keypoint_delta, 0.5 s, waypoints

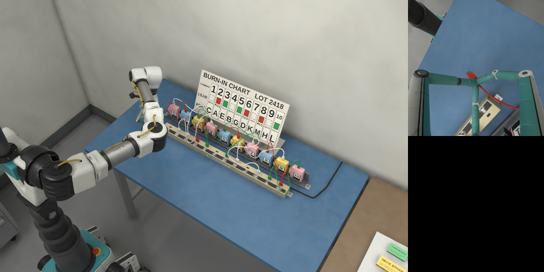R -345 1456 1329, -23 95 -22, 48 31 82, 0, tips 0 -3 165, 7 3 167, -7 3 167. Base. Camera 2300, -3 75 66, 100 4 0

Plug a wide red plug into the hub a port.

R548463454540515611529493616t500505498i490495494m511495494 B500500500
